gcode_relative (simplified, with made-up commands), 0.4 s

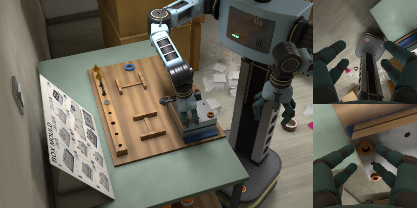R 485 18 108, -17 11 -98, -70 -71 4, 33, tips 19 -24 131, 19 24 131, -19 22 130, -19 -22 131. L 420 279 247, -1 0 -100, 39 -92 0, 61, tips 19 39 131, 19 -39 131, -19 -38 131, -19 38 131. Base. Camera 1219 568 1037, -52 -51 -68, -68 73 -4

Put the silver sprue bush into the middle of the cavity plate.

T1 G91 G1 X1.7 Y-5.8 Z15.3 A0.0 B0.0 C-0.5 S32.4
T1 M100 (middle) 0.0 1.1 0.5
T2 G91 G1 X0.0 Y0.0 Z0.0 A0.0 B0.0 C0.0 S61.3
